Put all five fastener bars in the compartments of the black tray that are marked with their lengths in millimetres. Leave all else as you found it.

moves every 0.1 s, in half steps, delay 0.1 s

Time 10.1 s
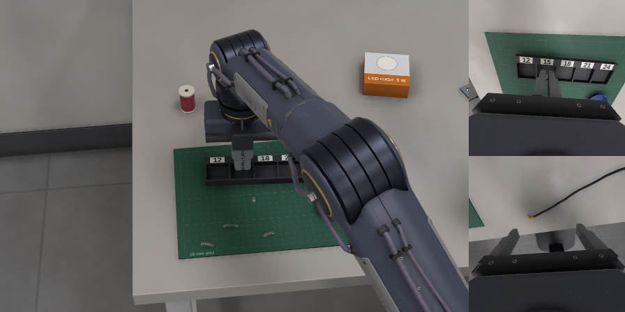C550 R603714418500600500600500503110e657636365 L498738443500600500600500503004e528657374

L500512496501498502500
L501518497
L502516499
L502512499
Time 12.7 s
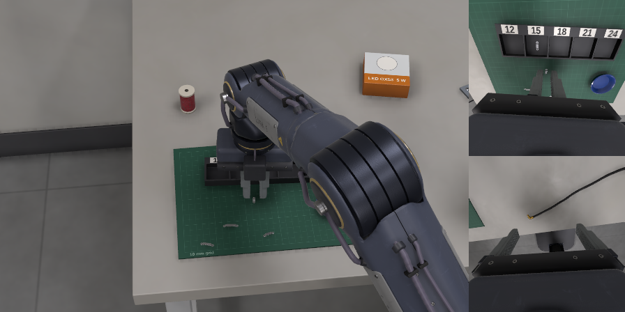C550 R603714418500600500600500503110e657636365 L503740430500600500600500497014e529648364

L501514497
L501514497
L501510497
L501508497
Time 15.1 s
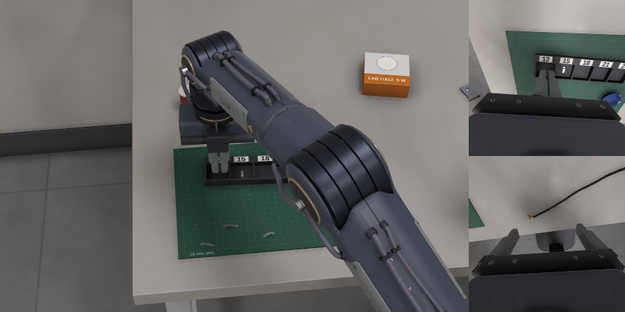C550 R603714418500600500600500503110e657636365 L488738442501600500600499503004e525661374

hold
hold
L502506499
L500512500
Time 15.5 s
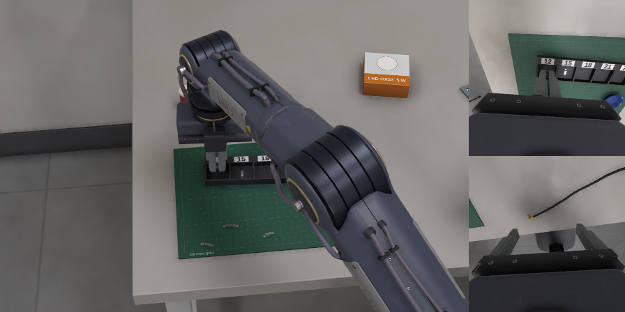C550 R603714418500600500600500503110e657636365 L488738442500600500600500503004e524662375

L500518500
L500516500
L502514499
L501508497501500502510
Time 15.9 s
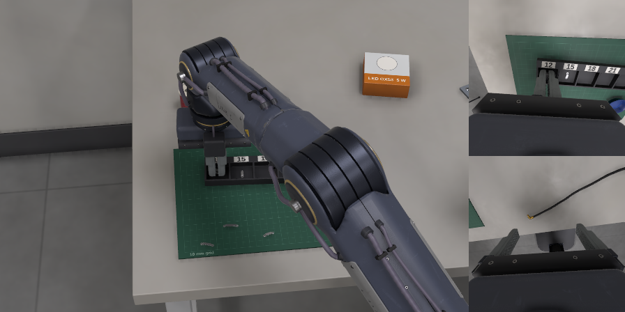C550 R603714418500600500600500503110e657636365 L487742443500600500600500503004e524663376

L503502497501500502505
hold
hold
hold
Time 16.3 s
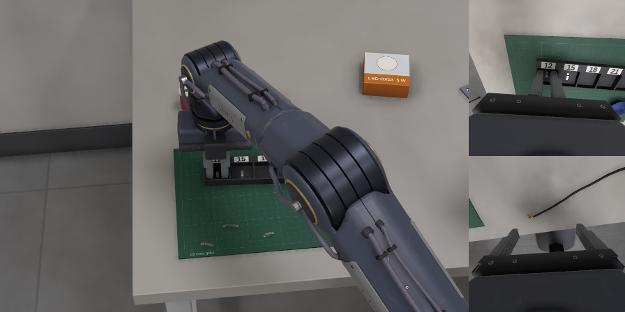C550 R603714418500600500600500503110e657636365 L488743443500600500600500503009e524663376

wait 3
L502484499
L501470497
L501464493500490500500
L501470487500480500507
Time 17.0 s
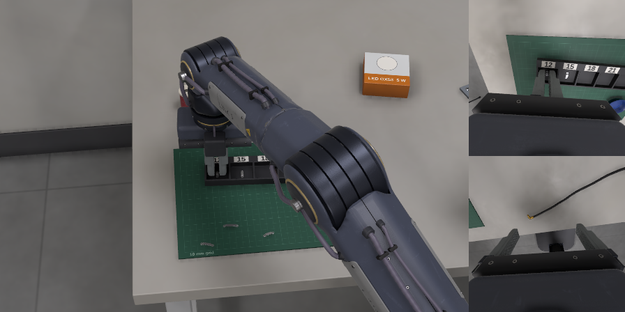C550 R603714418500600500600500503110e657636365 L488741443500600500600500503007e524662376

L499482478500470500500
L500492470500466500500
L498498466500464500500
L500498465500464500500
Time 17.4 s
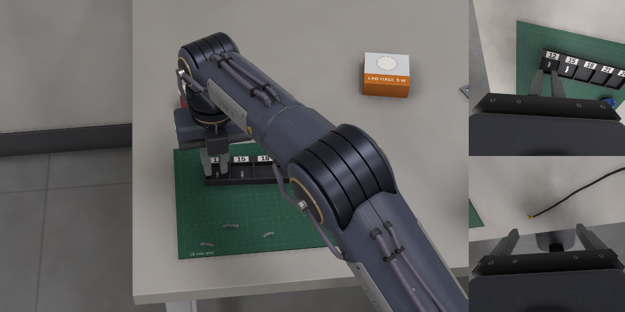C550 R603714418500600500600500503110e657636365 L487737439500600500598500521014e525659373

L497498464500462500500
L499496463500462500500
L497496464500462500500
L500498465500464500500
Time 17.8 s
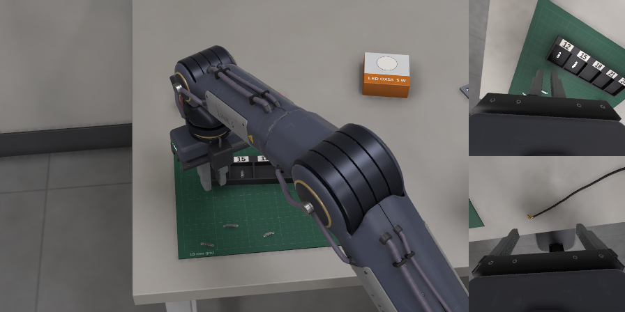C550 R603714418500600500600500503110e657636365 L486737432500600500589500546014e526654368

L499498463500462500500
L500496465500464500500
L497496464500462500500
L497498464500462500500
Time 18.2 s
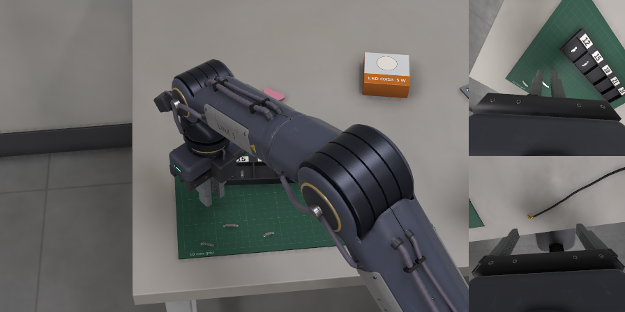C550 R603714418500600500600500503110e657636365 L486737425500600500573500568014e527650364

L499498463500462500500
L499498463500464500500
L498498466500464500500
L498498466500464500500
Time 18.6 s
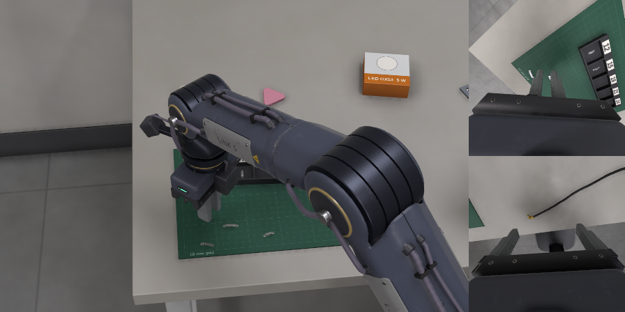C550 R603714418500600500600500503110e657636365 L485737418500600500553500585014e529646360

L499504468500464500500
L500512470500468500500
L499516474500470500500
L501514482500474500500
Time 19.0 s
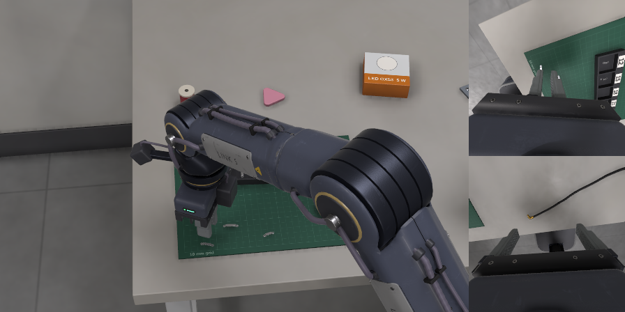C550 R603714418500600500600500503110e657636365 L484738411500600500530500595014e530644358

L502506490500484500500
L500500496
hold
L501498497
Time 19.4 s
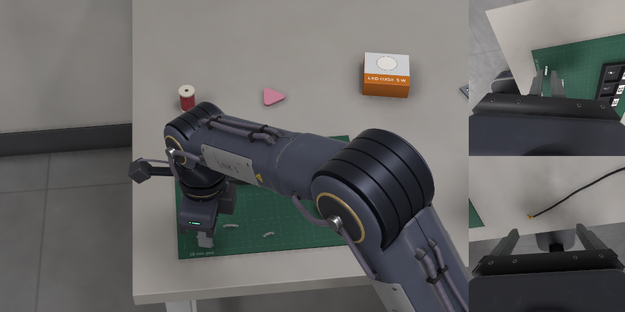C550 R603714418500600500600500503110e657636365 L484740409500600500518500598014e530644357

hold
L501504497
L501512497
L501516497
L501514497
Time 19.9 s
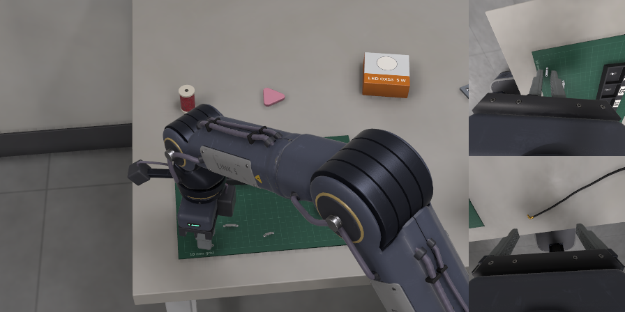C550 R603714418500600500600500503110e657636365 L484742409500600500518500598014e529644358

L501510497
L502508499
hold
hold
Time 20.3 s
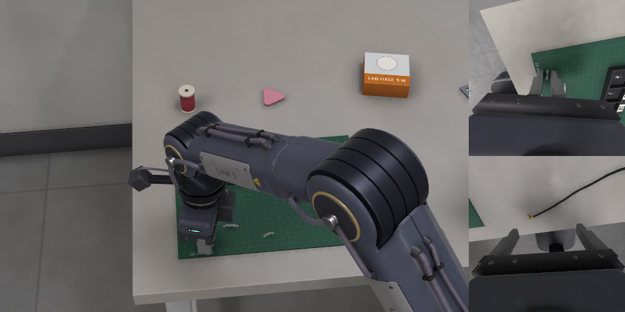C550 R603714418500600500600500503110e657636365 L484744409500600500518500598014e529645359

L502500499500500500486
hold
hold
hold
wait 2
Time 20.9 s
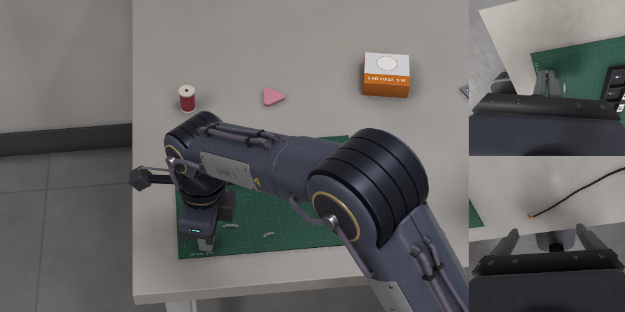C550 R603714418500600500600500503110e657636365 L484744409500600500518500598003e529645359

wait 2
L503486497
L504470498
L513460510501496502500
L526464524501494502500
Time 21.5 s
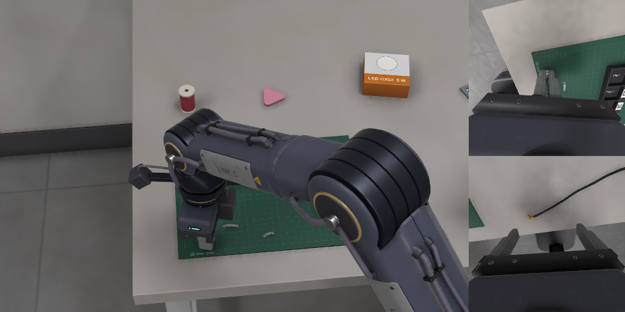C550 R603714418500600500600500503110e657636365 L484742409500600500518500598004e529644358

L543476542500492500500
L556486558500490500500
L568494568500490500500
L571498571502490499500
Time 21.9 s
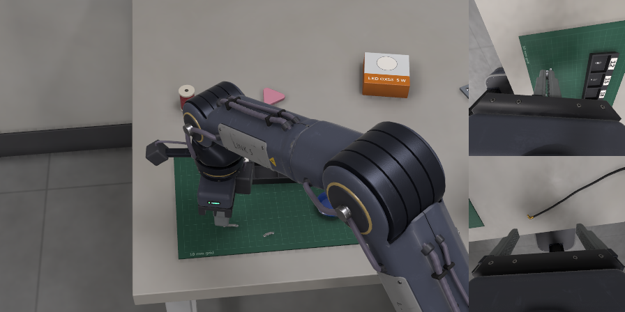C550 R603714418500600500600500503110e657636365 L492737417500600500512500599004e533643360

L574498572502488499500
L573498570502488499500
L568498568500490500500
L561500563500492500500
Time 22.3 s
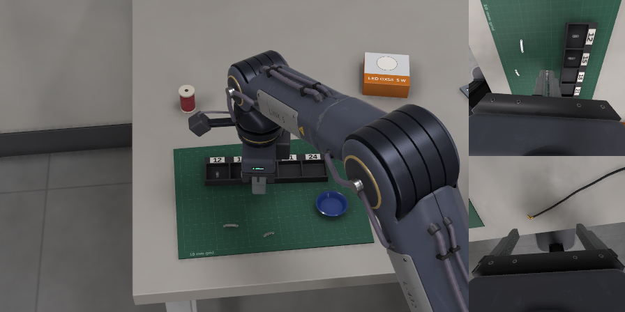C550 R603714418500600500600500503110e657636365 L506737432500600500504500600004e539646368

L549504546500492500500
L537508534502492499500
L518506516
hold
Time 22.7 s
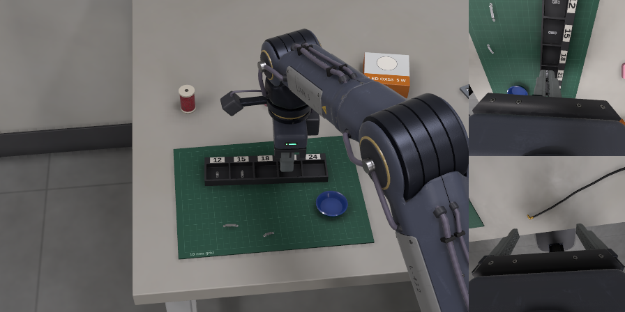C550 R603714418500600500600500503110e657636365 L516738442500600500498500600004e543649375

hold
hold
L504506498
L505514498501498502500
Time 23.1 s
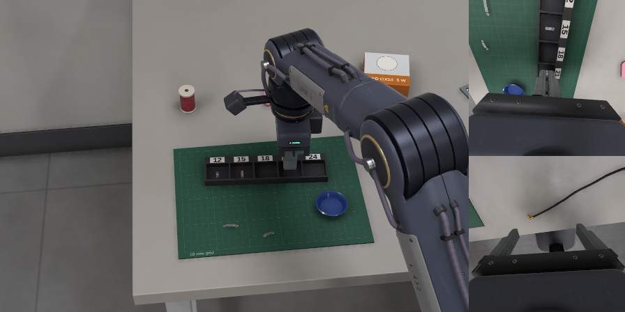C550 R603714418500600500600500503110e657636365 L517739443500600500498500600004e543649375

L504518498
L501516497
L501512497
L503508497500500500510
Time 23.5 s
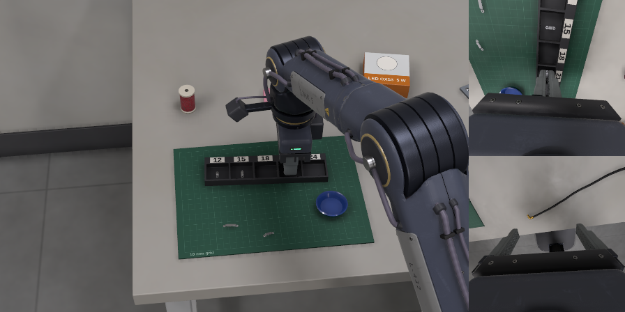C550 R603714418500600500600500503110e657636365 L517742443500600501497499600004e544650376

L504502498500500500505
hold
hold
hold
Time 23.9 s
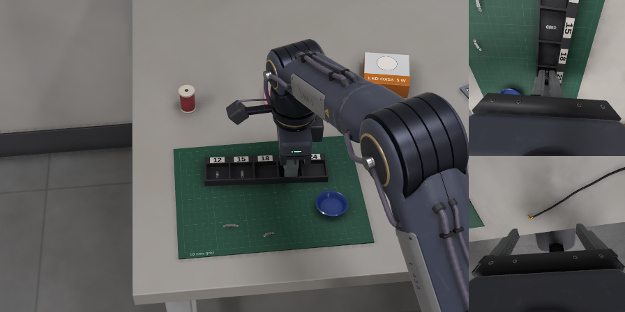C550 R603714418500600500600500503110e657636365 L518743443500600500497500600013e543651377

hold
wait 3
L501484497
L500470496
L496464482500494500500e494486481
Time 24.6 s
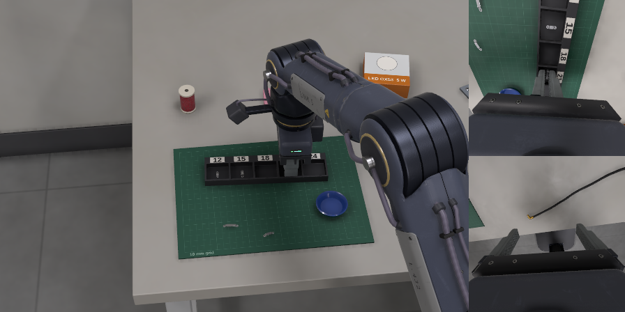C550 R603714418500600500600500503110e657636365 L517743443500600500497500600007e544650377

L490472463498484501507
L479482433498476501500
L473490409500474500500
L469496396502472499500
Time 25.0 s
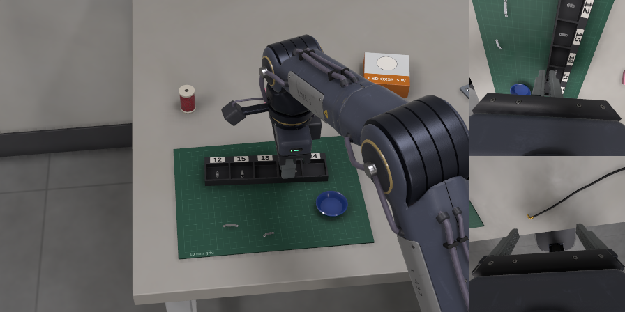C550 R603714418500600500600500503110e657636365 L515737436499600500487500599007e543646370

L470500397500472500500
L477512418500476500500
L484522444500480500500
L492518473498488501500
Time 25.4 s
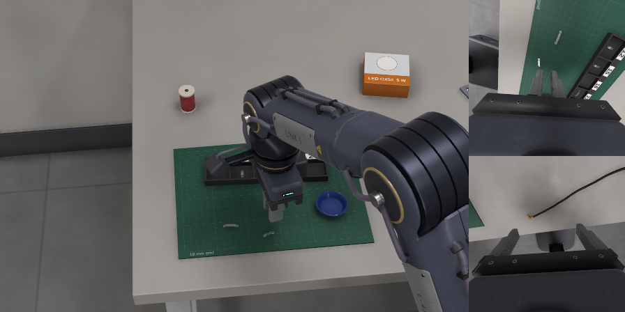C550 R603714418500600500600500503110e657636365 L509738417500600501469499595014e541638357

hold
hold
hold
L501504497
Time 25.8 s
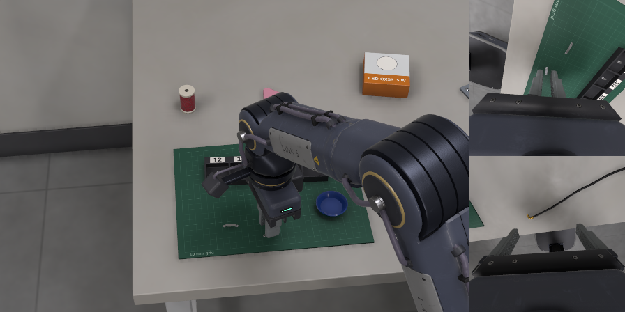C550 R603714418500600500600500503110e657636365 L508740414500600500464500593014e540638357

L503512497
L503516497
L502512499
L502510499
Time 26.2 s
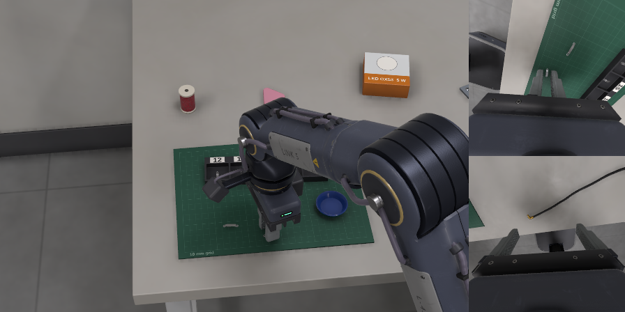C550 R603714418500600500600500503110e657636365 L508743413500600500464500593014e540639358

L502508499
hold
hold
L501500497502500499486
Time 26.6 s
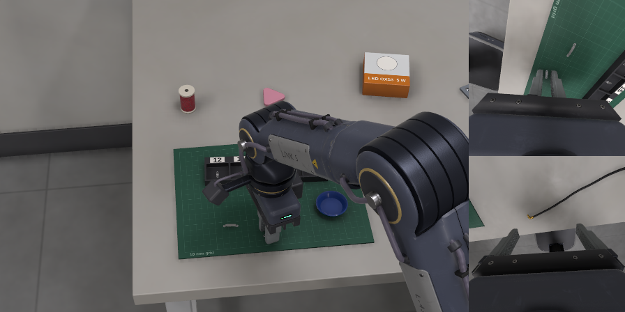C550 R603714418500600500600500503110e657636365 L508744414500600500464500593014e540639359

hold
L501500497500500500500
hold
hold
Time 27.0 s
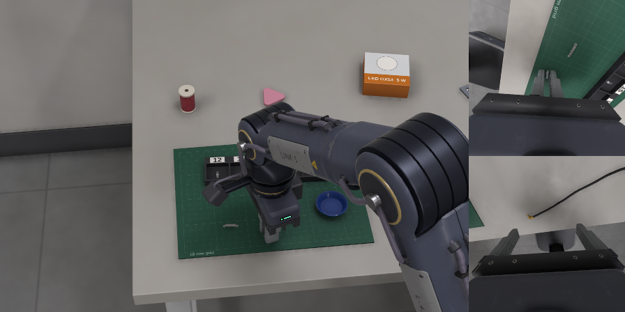C550 R603714418500600500600500503110e657636365 L508744413500600500464500593003e540639358

L502500499
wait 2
L502484499
L503470501
L502460514500508500500
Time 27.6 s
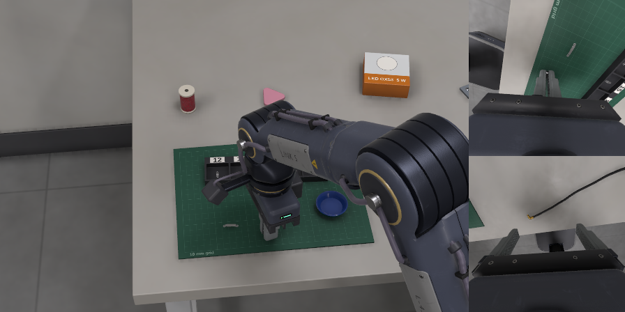C550 R603714418500600500600500503110e657636365 L508743413500600500464500593004e540639358

L502464534500516500500
L501476565500522500500
L502488589500526500500
R502500499 L501496600500528500500
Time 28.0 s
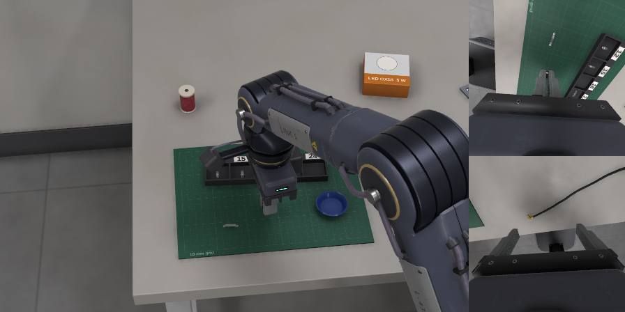C550 R603714418500600500600500503110e657636365 L508737423500600500475500597004e540640360

L501498596503528501500
L501504576503524501500
L501508552501520502500
L501506526500512500500
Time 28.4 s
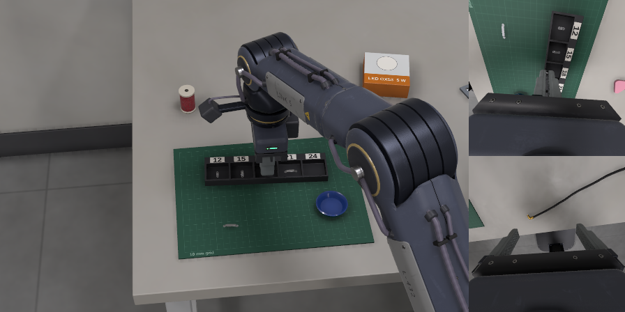C550 R603714418500600500600500503110e657636365 L508738441500600500494500600004e540650374

hold
L502498499
hold
L503500497
L501506497
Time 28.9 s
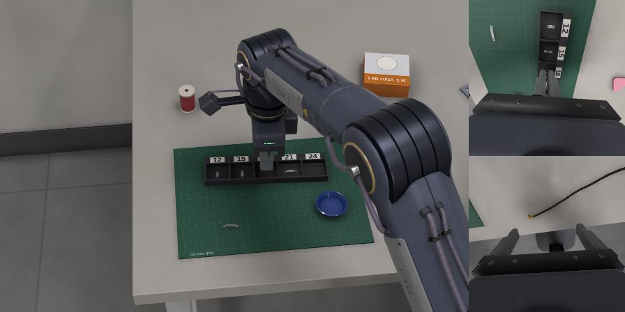C550 R603714418500600500600500503110e657636365 L508738443500600500497500600004e539652376

L501512497
L502516499
L502518499
L501514497
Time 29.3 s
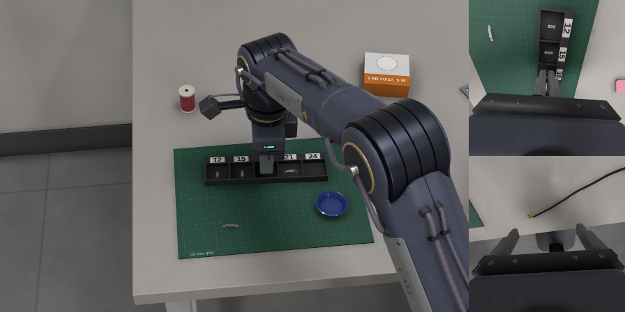C550 R603714418500600500600500503110e657636365 L508741443500600500497500600004e539653377

L501508497501500502510
L502502499501500502505
hold
hold
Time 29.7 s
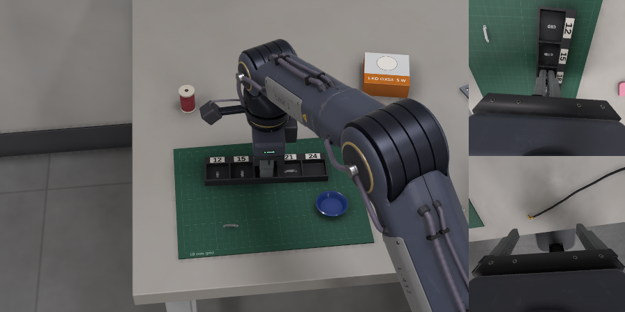C550 R603714418500600500600500503110e657636365 L508743443499600500497500600009e539654378

hold
hold
hold
hold
L501482497
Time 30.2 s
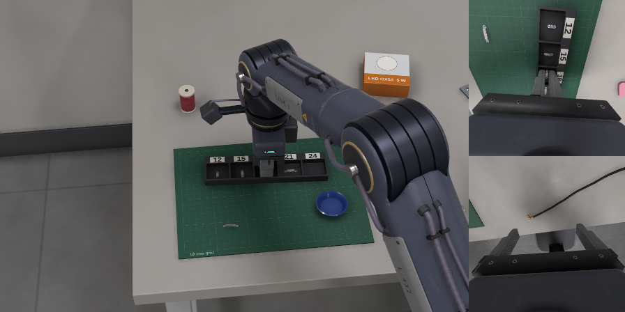C550 R603714418500600500600500503110e657636365 L508743443499600500497500600007e539654378

L500470496
L495464483502500499500
L485472467502500499507
L470482441500502500500
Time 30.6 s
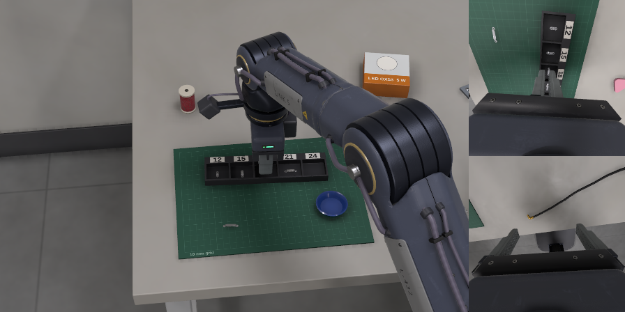C550 R603714418500600500600500503110e657636365 L507738441500600501497499600007e539652376

L459492422
L451498410500502500500
L453500414500502500500
L464512433
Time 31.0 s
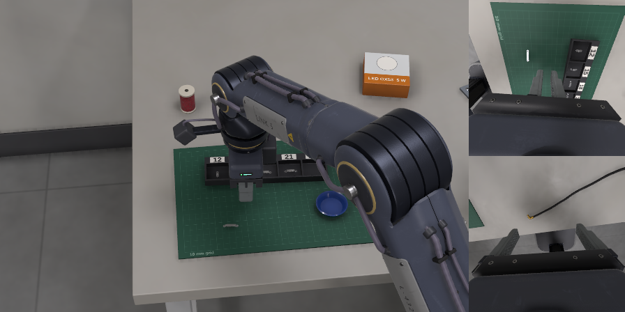C550 R603714418500600500600500503110e657636365 L498737426500600501499499600014e536646366

L477522453500502500500
L491518475
hold
hold
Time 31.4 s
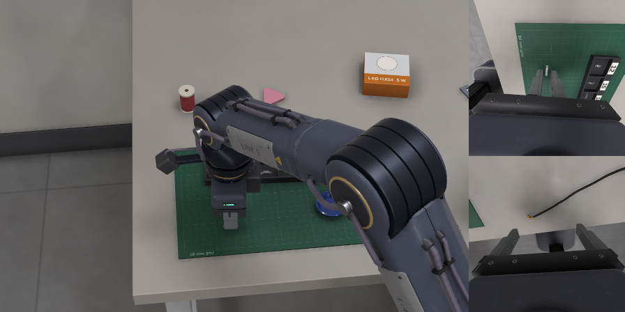C550 R603714418500600500600500503110e657636365 L493741418500600501500499600014e533644361

hold
L502504499498500501500
L501512497
L501514497
L501512497
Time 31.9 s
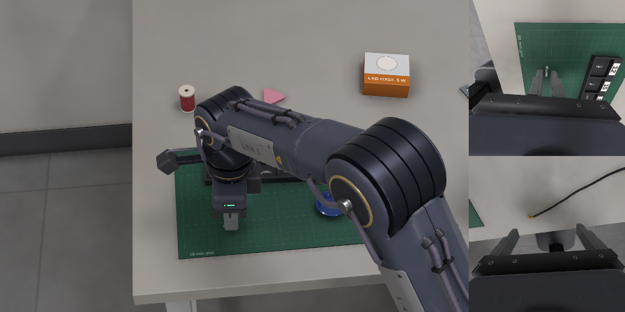C550 R603714418500600500600500503110e657636365 L493742418500600500500500600014e533644362

L502510499
L502508499
hold
hold
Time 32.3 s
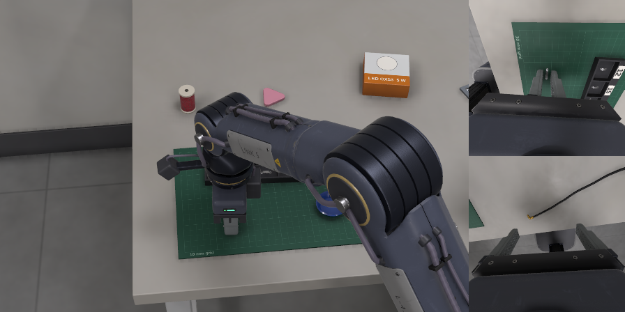C550 R603714418500600500600500503110e657636365 L493744418500600500500500600014e533645363

L502500499500500500486
hold
hold
L501500497
hold
